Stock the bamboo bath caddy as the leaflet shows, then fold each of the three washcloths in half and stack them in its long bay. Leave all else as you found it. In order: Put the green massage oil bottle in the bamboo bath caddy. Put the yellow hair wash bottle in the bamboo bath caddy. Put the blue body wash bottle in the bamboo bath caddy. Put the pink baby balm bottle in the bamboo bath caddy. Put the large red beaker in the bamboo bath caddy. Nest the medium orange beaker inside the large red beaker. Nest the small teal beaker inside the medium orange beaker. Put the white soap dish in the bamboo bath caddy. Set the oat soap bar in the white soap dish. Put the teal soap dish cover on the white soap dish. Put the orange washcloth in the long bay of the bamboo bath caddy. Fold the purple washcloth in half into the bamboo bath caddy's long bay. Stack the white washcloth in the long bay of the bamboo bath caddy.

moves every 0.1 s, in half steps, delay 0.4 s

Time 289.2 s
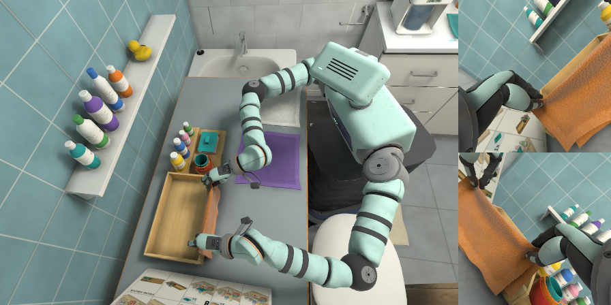C559 R465693327452587490414451482002t513533603i517548606m504548604e508671411 L458692280452587504587548492001t511467605i517456606m504452604e569685260

R474508508498500502500 L474508508500500504500
R472508508498500504500 L472508508
R472508508 L472508506
R474508508 L474508506500500504500
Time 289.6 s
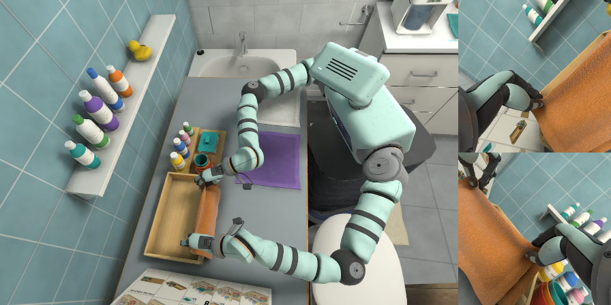C559 R459695328450586490416449483002t513533603i517548606m504548604e508672412 L452694280449586505586551492001t511467605i517456606m504452604e564688263

R474508508500500502500 L474506508
R474508508498500504500e500502494 L474508508498498504500
R474508508498500504500 L474508508
R474508508 L474508506500500504500
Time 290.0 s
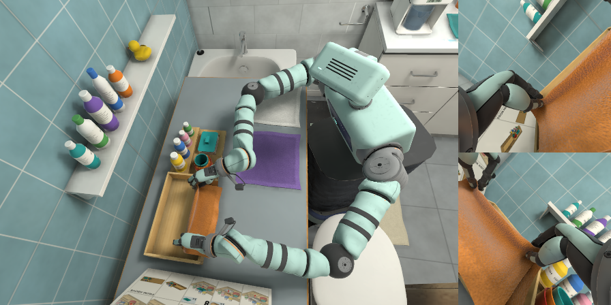C559 R451698329448585489417447483002t513533603i517548606m504548604e507674412 L444697281448585505585552492001t511467605i517456606m504452604e558689267

R474510508500500504500 L474510506
R476512508 L476512508
R476512508 L476510508500500504500
R474512508498500502500 L476510506
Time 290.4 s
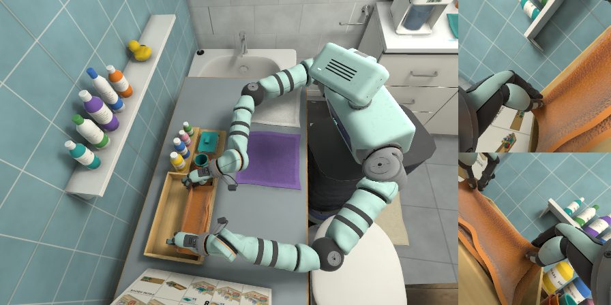C559 R445700330447584489418446483002t513533603i517548606m504548604e507674412 L439700282446584504584554492001t511467605i517455606m504452604e553691272

R474512508498500504500 L476512506
R476512508 L476512508500498504500
R476512508500500502500 L476512510
R476510508500500504500 L476510508
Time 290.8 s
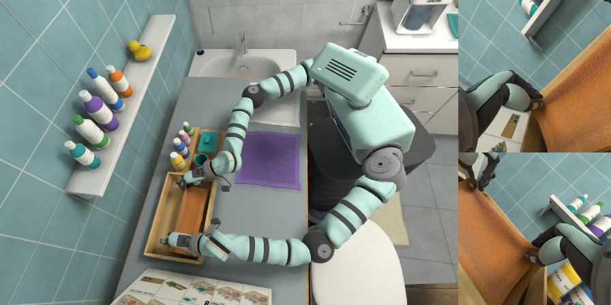C559 R438704331445583489419444483002t513534603i517548606m504548604e508676411 L431704283444583505582556492001t511467605i517455606m504452604e548692277

R476510508 L478508508498500502500
R480510508498500502500 L480508508498500504500
R486506508498500502500 L488506506
R492502506 L496502506
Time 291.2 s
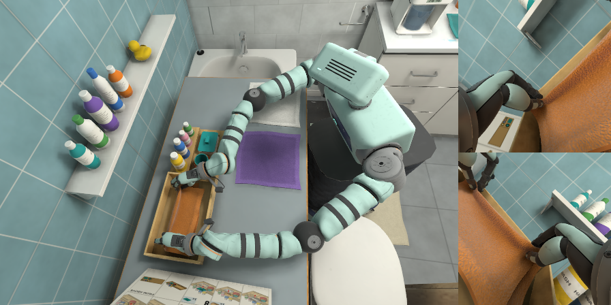C559 R433707331444582488420443484002t513534603i517548606m504548604e509679409 L426707284443582505582557493001t511467605i517455606m504452604e543692284

hold
R504496504
hold
L508496506
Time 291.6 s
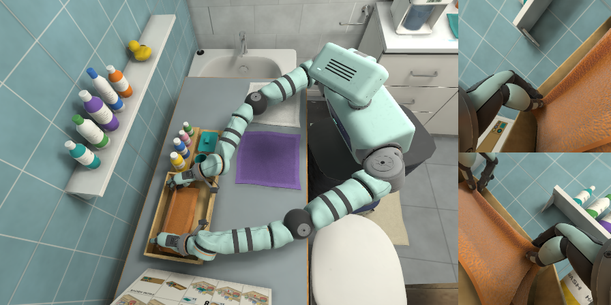C559 R427710332443581488421442484002t513534603i517548606m504548604e510681406 L420710285442581505581559492001t511467605i517455606m504452604e537690293

hold
hold
hold
hold
hold
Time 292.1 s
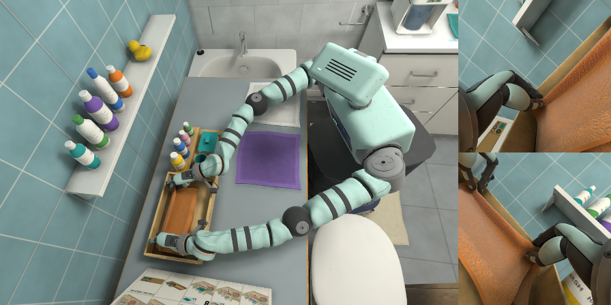C559 R427710332443581488421441484002t513534603i517548606m504548604e510681405 L419710285442581505581559492001t511467605i517455606m504451604e536689295

hold
R506496506
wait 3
Rt501508497i500490496m500499499 Lt503485494i500512495m500501499
Rt500498500i501500499m499505501 Lt502498498i501498500m500496500
Rt499488501i501510500m499511501 Lt502511500i500488500m500490501
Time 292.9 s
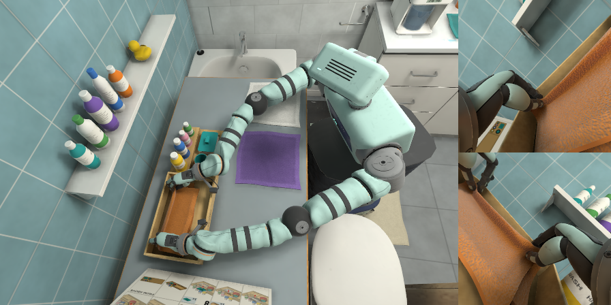C559 R427710332443581488421441484002t513534603i517548606m504548604e510681406 L419710285442581505581559492001t511467605i517455606m504451604e535689295

Rt499485502i501512500m500512501 Lt501515500i499485499m500489501
Rt500485501i500513499 Lt501517500i499483498m500491501
Rt500492501i500506500m500504500 Lt500509500i500491499m500496500
Rt500497500 Lt500503500
hold
Li500501500
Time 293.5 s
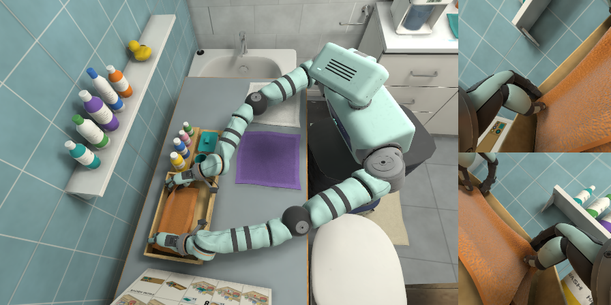C559 R427710333443581488421441484022t512523604i518557606m503558605e510681406 L419710285442581505581559492021t513477605i518445606m504442605e535689295

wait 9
L510492504
R506492504 L512488504
R508486504 L514484504500500498500
R512476502500500498500 L518476504
R518468502500500496500 L520468504500500496500
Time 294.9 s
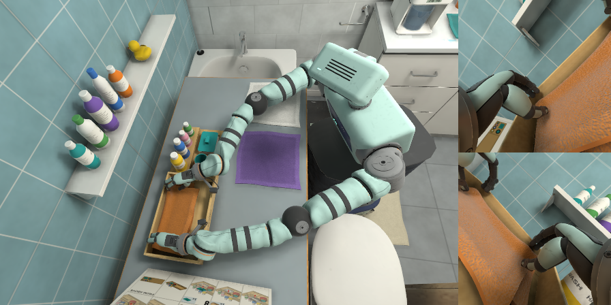C559 R427710332443581488421441484030t513518604i518561606m503561605e510681406 L419710285442581505581559492030t513482605i518439605m504439605e535689295

R522466502502500494500 L524468502500500494500
R522466502502500494500e500478500 L526466502500500494500
R526470500502500492500 L530470501500500492500
R528472500502500488500 L532472501498500490500
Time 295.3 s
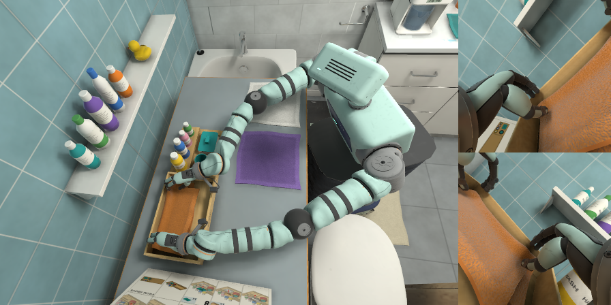C559 R428708332443581488420442484030t513518604i518561606m503561605e510680407 L421708285442582505581558492030t513482605i518439605m504439605e537689292

R530474501502500488500 L532472501498500488500
R532474499502500488500 L532472501500500488500
R532474499502500488500 L532474501500502488500e508478486
R530474499502500488500 L532474501498502488500
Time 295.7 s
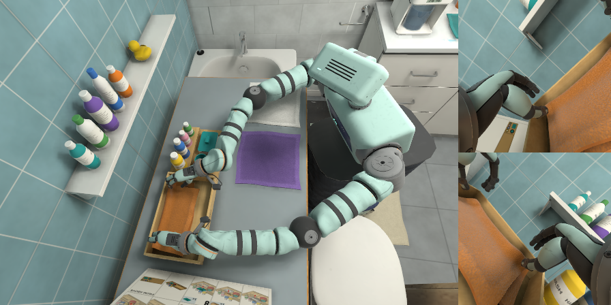C559 R432702332446584489418445483030t513518604i518561606m503561605e509675409 L424702284446584505584554492030t513482605i518439605m504439605e541688285

R530476501502500488500 L532472501498500488500
R528478500502500490500 L530476499500500488500
R520482500502500492500 L522482500500500492500
R514488502 L514486502500500496500
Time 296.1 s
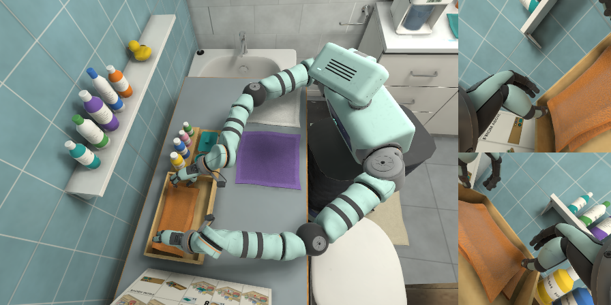C559 R439697331455589490413454482030t513518604i518561606m503561605e509671409 L432697283455589504589546492030t513482605i518439605m504439605e544684280

R508492502500500498500
hold
hold
L504496502
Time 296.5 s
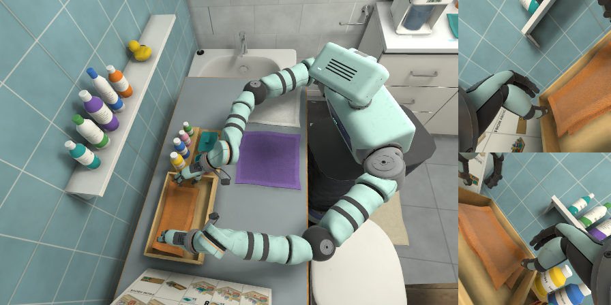C559 R444693330462592492410461481030t513518604i518561606m503561605e509668409 L437693282462592503592538491030t513482605i518439605m504439605e547680277

hold
hold
hold
hold
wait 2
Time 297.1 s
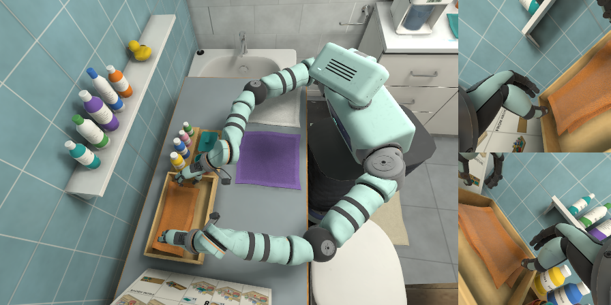C559 R445692330463593492409462481030t513518604i518561606m503561605e509668408 L438692282462593504592538491030t513482605i518439605m504439605e547680277

R502498504
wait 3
B496500500
B486500500
L506492504498500500500 B471500500
B458500500
L516484506 B448500500
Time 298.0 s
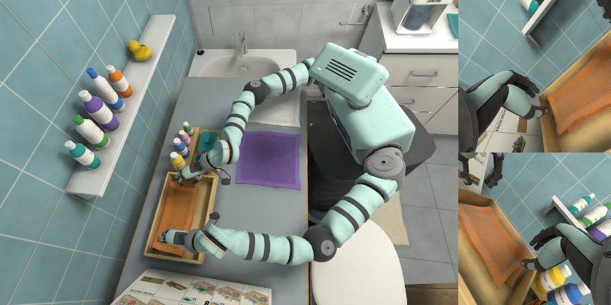C559 R445692330463593492409462481030t513518604i518561606m503561605e509668408 L438692282462593504592538491030t513482605i518439605m504439605e547680277

B443500500
B443500500
B448500500
B456500500
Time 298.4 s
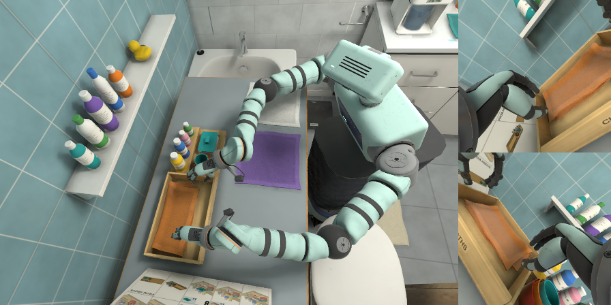C559 R455693332463593492409462481030t513518604i518561606m503561605e520668411 L448693285463593503592537491030t513482605i518439605m504439605e558680279

B468500500
L498500502 B483500500
hold
hold
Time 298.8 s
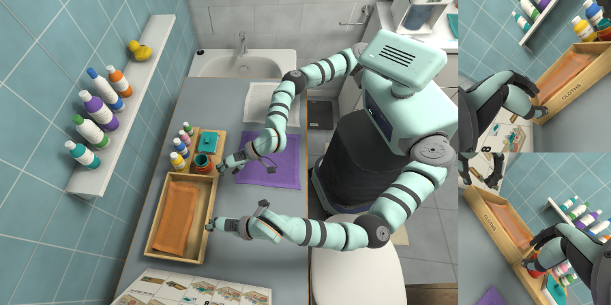C559 R481692338463592492409462481030t513518604i518561606m503561605e544668416 L474692290462593503592538491030t513482605i518439605m504439605e582680285

hold
hold
hold
hold
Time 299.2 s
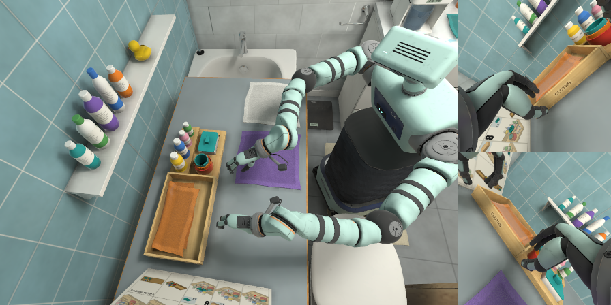C559 R489693340463593492409462481030t513518604i518561606m503561605e553668418 L482693292463593503592537491030t513482605i518439605m504439605e590680287

hold
hold
hold
hold
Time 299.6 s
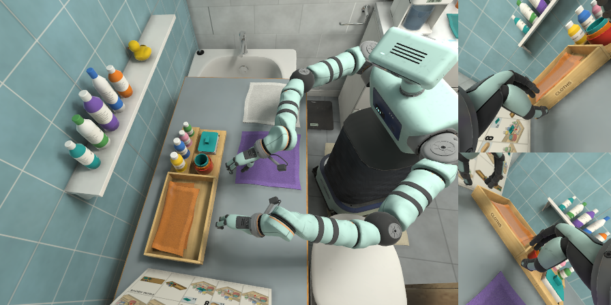C559 R489692340463592492409462481030t513518604i518561606m503561605e553668418 L482692292462593503592538491030t513482605i518439605m504439605e590680286

R510498512500502498500t500495500i500505500m500505500 L510498512500500498500t500505500i500494500m500494500
R514502522500504496500t500489500i500510500m500511500 L516502520500500496500t500511500i500489500m500488500
R521504536500506494500t500488500i500511500m500512500 L523504534498500494500t500512500i500488500m500488500
R531508547500508490500 L531506547498502492500
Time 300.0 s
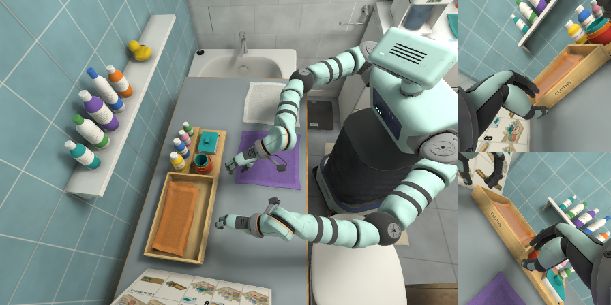C559 R488692340463593492409462481030t513518604i518561606m503561605e553668418 L482692292463593503592537491030t513482605i518439605m504439605e590680287

R537510555500510488500 L537508555500502490500m500497500
R537510557500510488500 L539510557500502488500i500499500
R537510557502512488500 L537510557498502488500
R537510557502512488500 L537510557498502488500
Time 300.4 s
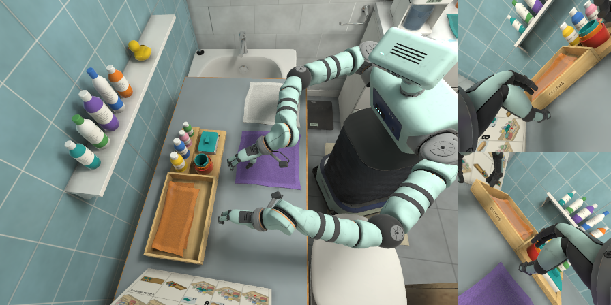C559 R492694345466594494408465484050t512508605i518571606m503571605e551669423 L485694298466594502594534491051t513492605i518429605m504429605e592680285

R539512557500512486500e491498542 L537510557500502488500
R539512557500510486500 L537510557500502488500
R537510557502510486500 L537510557498502488500
R537510559502512486500 L537510557498502486500
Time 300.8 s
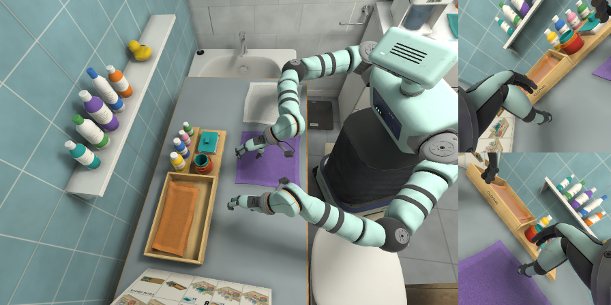C559 R500697357473596496404473492055t512505605i518572606m503573605e547670433 L493697309474596502596526489055t513495605i518427605m504427605e594681282

R537510557502512488500 L537510557500502488500
R537510557502512488500 L537510557500502488500
R537512557500512486500 L537510557498502488500
R537512555500510486500 L537510555498502488500
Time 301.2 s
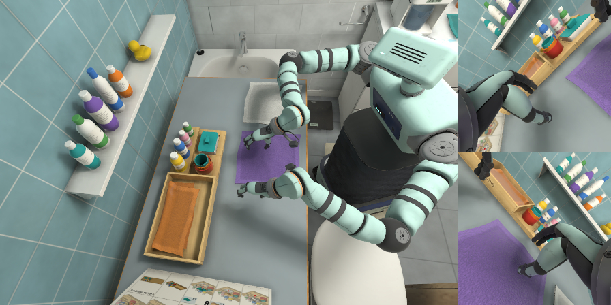C559 R507700367481598498402481498055t512505605i518572606m503573605e546669444 L501700320481598501598519488055t513495605i518427605m504427605e595680282

R533518551502510488500 L533518549500502488500
R527528542502510488500 L527528542500502490500
R519540530500506490500 L519540530500502492500
R514546520500504492500 L514546518500500494500
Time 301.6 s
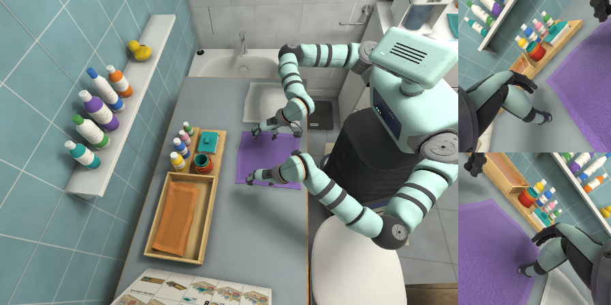C559 R516703381491600499401491508055t512505605i518572606m503573605e546667453 L510703333491600500599509487056t513495605i518427605m504427605e593679284

R510538510 L510538512500500496500
R506524506500502498500 L506524506
R504510504 L504510502500500498500
R504500502
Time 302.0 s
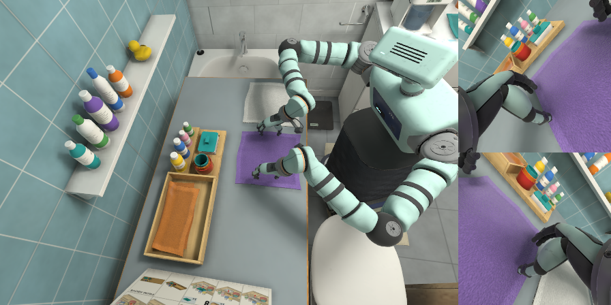C559 R522711389498600500401498513055t512505605i518572606m503573605e547667461 L515711341498600500599502486056t513495605i518427605m504427605e591681286

hold
L502496502
hold
hold
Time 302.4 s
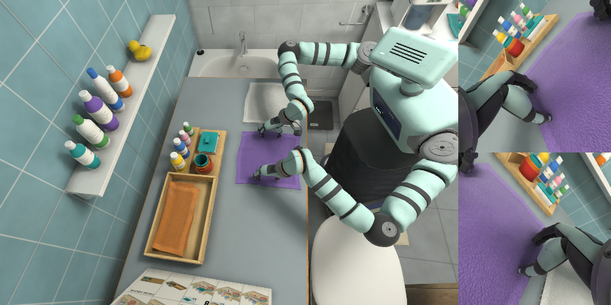C559 R523716390499600500401499514055t512505605i518572606m503573605e546670462 L516716342500600500599500486056t513495605i518427605m504427605e591684286

hold
hold
R502496498 L502496500
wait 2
L502498500
hold
L502496500
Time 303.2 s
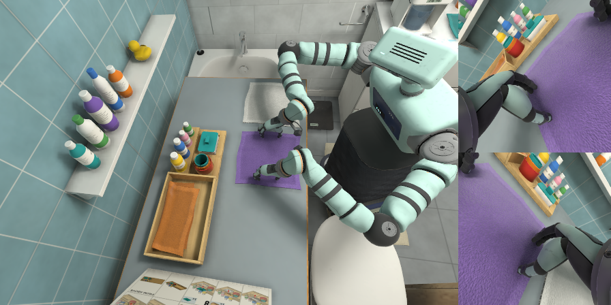C559 R523716390500600500401500514055t512505605i518572606m503573605e546670462 L516716342500600500599500486056t513495605i518427605m504427605e591684286

R500498500 L500498500
R498500500 L498500502
R500502502 L498500502
R500504502 L500500502
R502504500 L502500502
R502502500 L502500500
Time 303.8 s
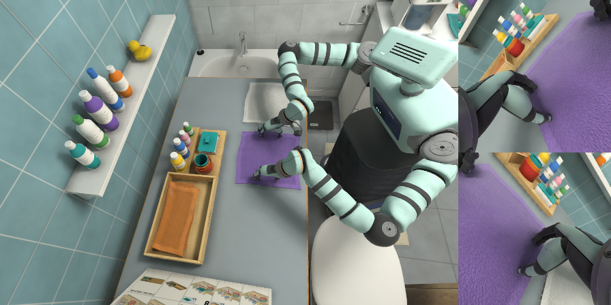C559 R522716390500600500401500514055t512505605i518572606m503573605e546670462 L516716342500600500599500486056t513495605i518427605m504427605e591684286

R502502500 L502500500
R502504500i500501500 L502500500
hold
L502502500
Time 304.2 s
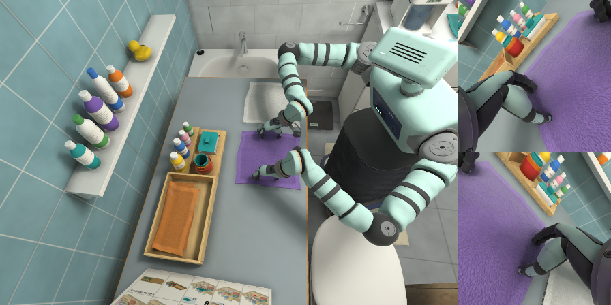C559 R522717390500600500401500514055t512505605i518572606m503573605e546671462 L515717342500600500599500486056t513495605i518427605m504427605e591684286

R502504502
Rt501500500m501499500
L500502502
R502504500500500498500i500501499
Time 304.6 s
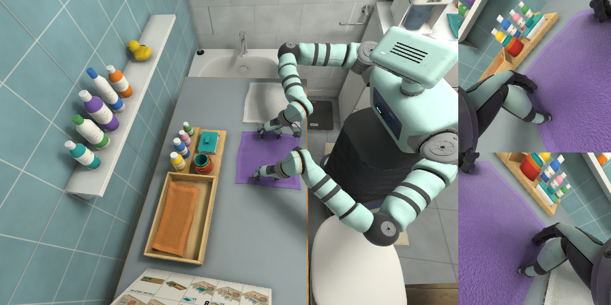C559 R522718390499600500401499514055t512505604i517573606m503574605e546672462 L516717342500600500599500486056t513495605i518427605m504427605e591685286

L502502500
R502502500m500499501
Lt500499500
hold
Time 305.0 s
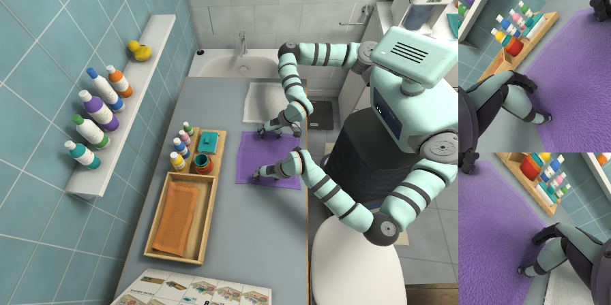C559 R522718390499600500401499514055t513506604i518573606m504573605e546672462 L515718342500600500599500486056t513495605i518427605m504427605e591685287

R502504500i500500501 Li500500501
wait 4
Rt500505500i500496500m500495500 Lt500495500i500502499m500505500
R502502500
Li500503499
Rt500505500i500495500m500495500 L502504500i500505500m500505500
Rt500505500m500495500 Li500506500
Rt500505500 L502502500t500499500m500501500
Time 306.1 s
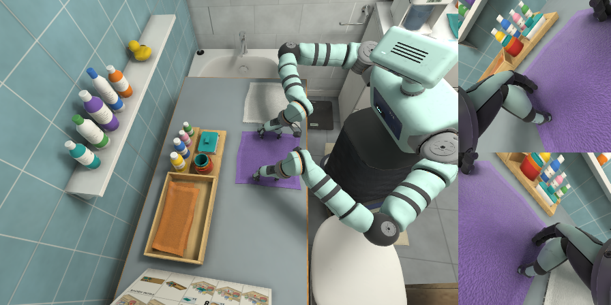C559 R522718390499600500401499514055t513506604i518573605m503573605e546672462 L516718342500600500599500486055t513495605i518427606m504427605e591685286

Rt500505500i500495500m500495500 Li500505500
Rm500499500 Li500505500
R504504500t500505500 Li500505500
Ri500495500 Lt500499500i500505500
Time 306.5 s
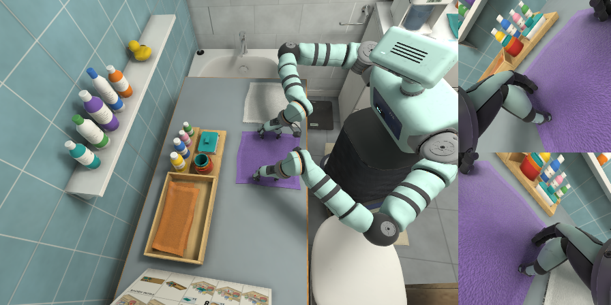C559 R522718390499600500401499514050t513508604i518571605m503571605e546672462 L515718342500600500599500486053t513494605i518430605m504428605e591685286

Rm500499500 Li500505500
R502502500t500505500m500499500 Li500505500
Rt501500500i500495500 Li500505500
Ri500495500 L502504500i500505500
R502504502t500499500i500495500 Li500505500
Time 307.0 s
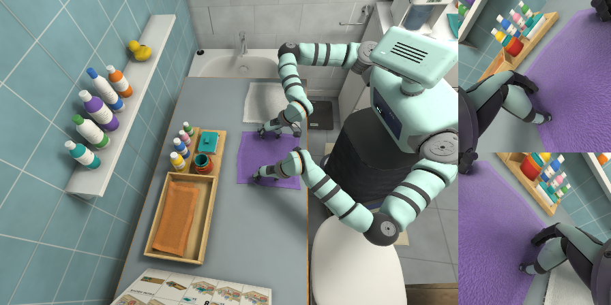C559 R522718390499600500401499514047t512510605i518568606m503572605e546672462 L515718342500600500599500486051t513494604i518434605m504428605e591685286

Ri500494500 Lt500499500i500506500
Lt500497500i500502499
Ri500498499 Lt500492500i500506499m500502500
R504502500t500507500i500494499m500498500 L504502500t501486499i500510498m500504500
Rt501513499i500491498m500496500 Lt501483499i499512498m500506500
R502504500t501517498i500488498m500494499 Lt501484498i499510498m500507499
Rm500493499 Lt501487498i499509498m500508499
Rt501513497i500491498m500492499 Lt500489498i500507499m500509499
Rt501511498i500492499m500493500 L502502502i500506499m500508499
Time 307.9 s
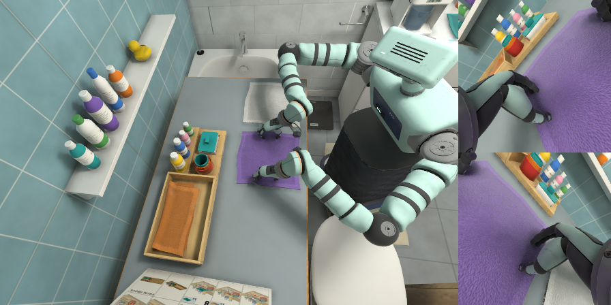C559 R522718390499600500401499514046t513510605i518565606m503572605e546672462 L515718342500600500599501486046t513492604i518438605m504429605e591685286

Ri499493499m500493500 L502502502t500493499i500505500m500508500
Rt500506499i499493499m500493500 L502502500t500494499i500505499m500508499
R506502500t500505498i500493498m500493499
Rt500505499i500494499m500493499 L504504500t500494499i500505499m500508499
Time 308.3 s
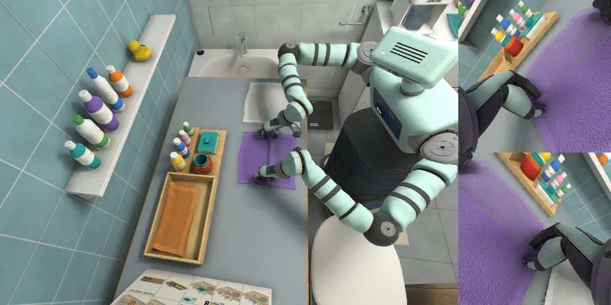C559 R522718390500600500401500514026t513523603i518556604m503567604e546672462 L515718342500600500599500486022t514477603i517450603m504434604e591685286

Ri500494499m500493499 Lm500507499
Rt500504499 Lt500494498i500505499m500507499
Rt500506498i500493498m500495499 Lt500493498i500506498m500507499
Rm500496500
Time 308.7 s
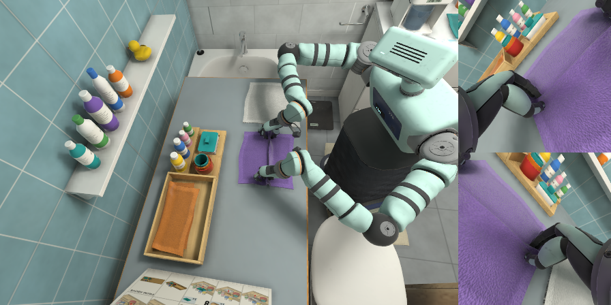C559 R522718390499600500401499514014t514530602i517550604m504563605e546672462 L515718342499600500599501486013t513472602i517454603m504439604e591685286

Li500506498m500506499
R504504500i499492498m500497500 L504502500t500493498
Rt501506499 Lt500492498
R504502500 Li499506498m500505499
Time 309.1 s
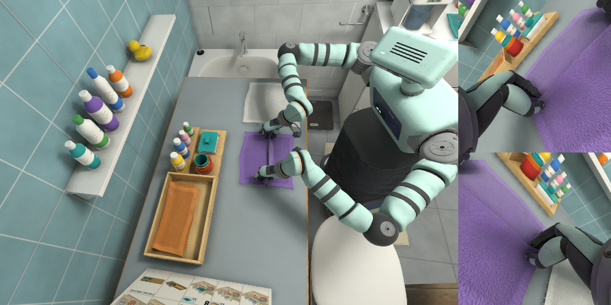C559 R522718390499600500401499514009t513532602i518549604m504557604e546672462 L515718342499600500599501486010t513471603i517455603m503443604e591685286

Rt501507498i500491497m500497499 Li499507498
Rm500497500 L502504500t500492497
Rt501507498m500497500 Lt501491497m500505499
Ri499490497 Li500507497
Rt501507498
Rm500497500 L504502500t501490497i500507497
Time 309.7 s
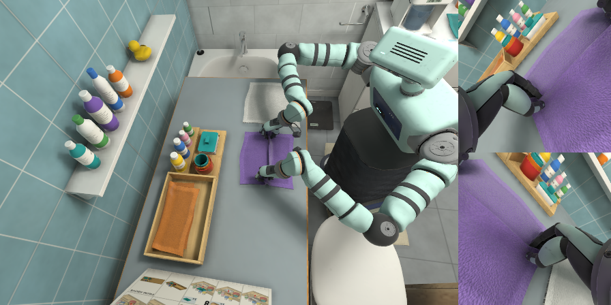C559 R522718390499600500401499514006t513533602i517549605m504554604e546672462 L515718342500600500599500486008t513471603i517456604m503446604e591685286

Rt501508497i499489496m500497499
R504502500 L504504500
Li499508497
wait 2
R506498502 L502500500m501505499
R506492502 L504494500
R504484500 L504484500t501489496
R502474500t502509497 L502476500m500504499
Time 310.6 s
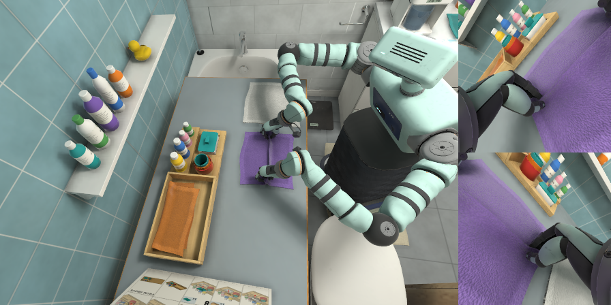C559 R522718390499600500401499514004t512533602i517548605m503552604e546672462 L515718342500600500599501486007t514471603i517457604m503447604e591685286

R502470502 L502470500i500508497
R502468502 L502468500
R502468500 L502468500
R502470500 L502468500t500488496m500503499
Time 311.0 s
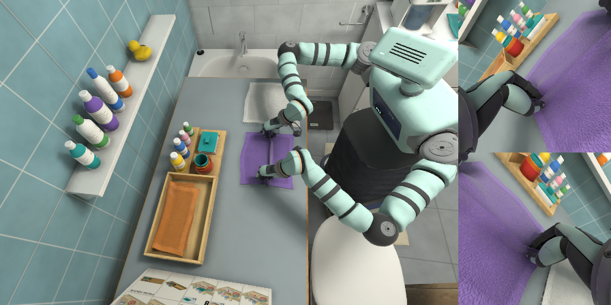C559 R522716390500600500401500514004t512533602i517547605m503552604e546671462 L515716342500600500599500486006t514471603i517457604m504449604e591684286

R502470502 L502468500i498508497
R502468502 L502468502
R502468500 L502468502i498509497
R502470500 L502470500t501487496
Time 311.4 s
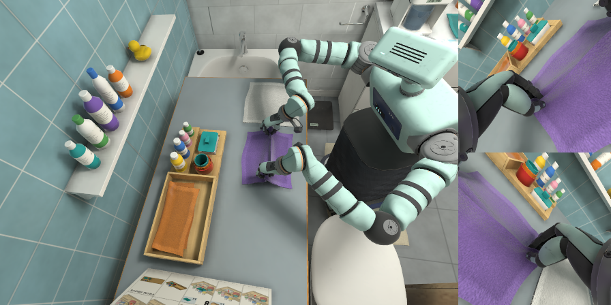C559 R522709390500600500401500514003t512533603i517547605m503552604e547666462 L515710342500600500599500486005t514471603i519458604m504451604e590681287

R502470502 L502470500m500502500
R502470502 L502470502
R502468500 L500468502t501486495i500510496m500503499
R502468500 L502468500
